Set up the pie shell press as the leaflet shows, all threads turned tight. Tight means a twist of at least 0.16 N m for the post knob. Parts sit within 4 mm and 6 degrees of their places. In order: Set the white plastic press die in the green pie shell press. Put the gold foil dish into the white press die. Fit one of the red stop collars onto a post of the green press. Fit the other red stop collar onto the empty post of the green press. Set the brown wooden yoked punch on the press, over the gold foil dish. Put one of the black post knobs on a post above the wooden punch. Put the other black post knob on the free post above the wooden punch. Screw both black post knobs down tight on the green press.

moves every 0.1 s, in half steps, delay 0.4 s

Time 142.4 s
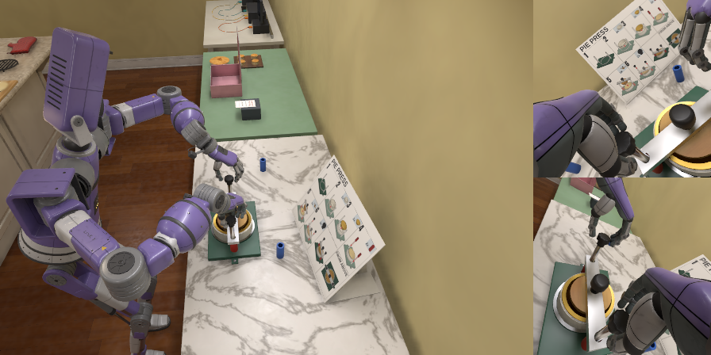C541 R468722450500600500532500595043t515518624i521576625m504576625r487576622e421674367 L462722502500600499401500486043t515482624i521424626m504424626r487424622e406677566

R497500499t500499500i500499500m501500500r500495500 Lt500499500
Rt500504499i500496499m500497500r500496500 L497500499500500500500t501496499i500504499m500501499r500505500
Rt501506499i500495499 Lt501492498i500508498m500502498
Rt501508498i500495499 Lt501488498i500510498m500504498
Rm500497499 Lt501491498i500507498m500503499
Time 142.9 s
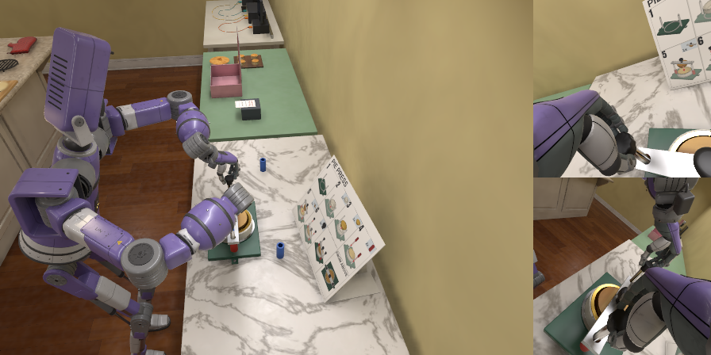C541 R468721450500600501473499596031t515524624i521570626m504570625r487568622e427677375 L463722502500600500426500433032t515477624i521431626m504431626r487432622e415675555

Rt500509498i500495499m500496499r500499500 Lt501490498i500508498m500504499r500501500
R502500499i500494499r500498500
Rt500508499
hold
Rt501509498m501495498 Lt500490498i499509498
Rt501510497i499493498
R502502499500516500500t501512497i499492498 L500500500500516500500t500489498
R500502500500556500500t500510498 L499500498500552500500m500504499
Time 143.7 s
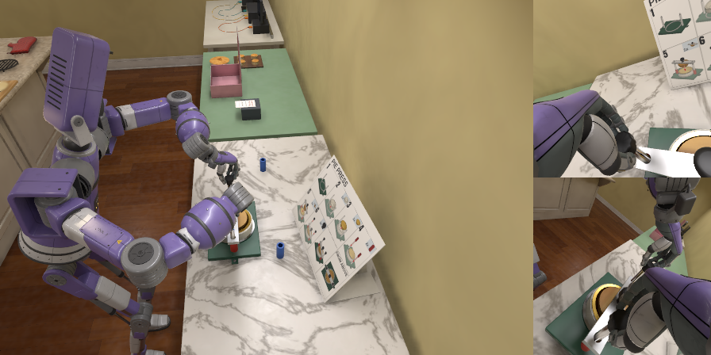C541 R468721450500600500473500596029t515525624i521569625m504569625r487562622e427677375 L463722502500600500426500433029t515475624i521431625m504431625r488437622e415675555

R500500500500592500500t500511498m500495499 L497500499500584500500e454490563
R500500500500602500500 L497500499500594500500
R500500500502598499500e472472463 L497500499500590500500
R501502502502594499500 L497502499500588500500
R501502502500592500500e495508496 L496500501500588500500e451494546
R503500501500594500500 L496502501498590501500
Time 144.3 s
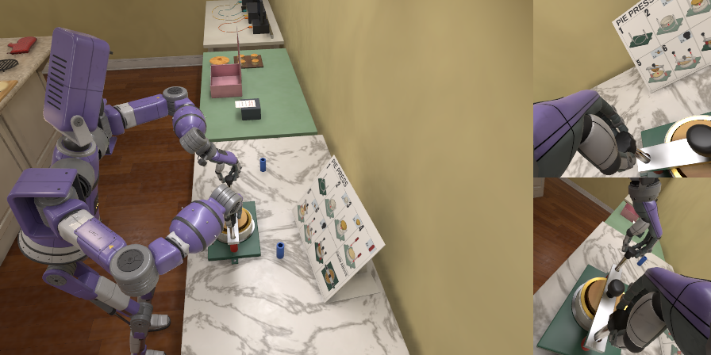C541 R468722450500600499515501599028t515525624i521569625m504569625r487562622e423676369 L463722502500600500406500467029t515475624i521431626m504431625r488437622e410674562

R503502501500598500500 L498502501498590501500
R503502501502602499500 L497502502498592501500
R503500501502602499500 L498502501498594501500
R504500499500604500500t501509498i500495499m500496499 L498502501498596501500t501493499i500507499m501504499
R504502499498606501500t500503500i500499500m500499500 L498502501498600501500t500498500i500502500m500501500
